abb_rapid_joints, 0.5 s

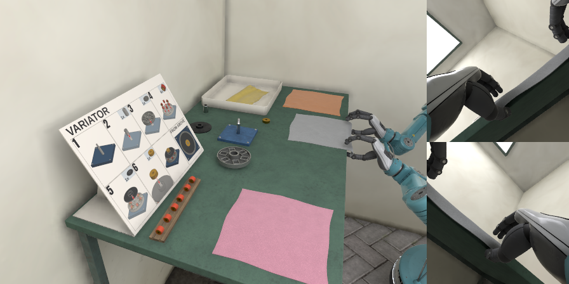R joints 44 36 -80 103 -89 -73 117, 556 -112 0, 97 13 -19, 19 2 98, 37, tips 15 19 124, 21 70 125, 5 70 125. L joints 55 27 -99 104 -78 -98 103, 527 87 1, 98 6 -20, -20 -1 -98, 37, tips 15 -18 125, 21 -70 126, 5 -70 125. Torso joints 160. Base. Camera 489 1132 565, 43 -75 -50, -87 -50 0
T_ROB_R: MoveAbsJ [43.6,36.4,-79.6,103.5,-88.6,-72.8,116.7], vmax, fine, tool0;
T_ROB_R: g_MoveTo 36.5;
T_ROB_R: Set_thumb [15.5,18.5,124.5];
T_ROB_R: Set_index [21.0,69.8,125.4];
T_ROB_R: Set_middle [4.6,70.3,125.2];
T_ROB_L: MoveAbsJ [55.0,26.7,-99.0,103.7,-77.8,-98.4,102.8], vmax, fine, tool0;
T_ROB_L: g_MoveTo 37.0;
T_ROB_L: Set_thumb [15.4,-18.2,124.6];
T_ROB_L: Set_index [21.0,-70.0,125.5];
T_ROB_L: Set_middle [4.5,-70.2,125.5];
Set_torso [160.3];
Set_base [0.0,0.0,0.0];

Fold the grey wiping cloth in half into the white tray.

T_ROB_R: MoveAbsJ [43.6,36.4,-79.6,103.6,-88.6,-72.8,116.7], vmax, fine, tool0;
T_ROB_R: g_MoveTo 27.3;
T_ROB_R: Set_thumb [15.4,18.9,124.7];
T_ROB_R: Set_index [21.0,60.2,125.4];
T_ROB_R: Set_middle [3.8,60.8,125.2];
T_ROB_L: g_MoveTo 25.2;
T_ROB_L: Set_thumb [15.4,-20.4,124.7];
T_ROB_L: Set_index [21.0,-58.9,125.6];
T_ROB_L: Set_middle [4.5,-60.7,125.5];
